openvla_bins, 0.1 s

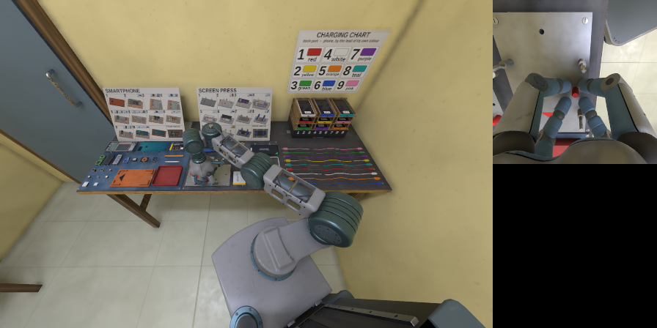R -194 76 806, 0 61 79, -70 56 -43, 25, tips 0 -22 158, 21 0 158, 0 22 158, -21 0 158. Base. Head -27 52. Camera 716, 0 -62 -79

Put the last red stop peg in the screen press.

127 125 125 128 128 128 40 128 128 128 128 128 128 128 128 128 128 128 128 128 128 128 128 128
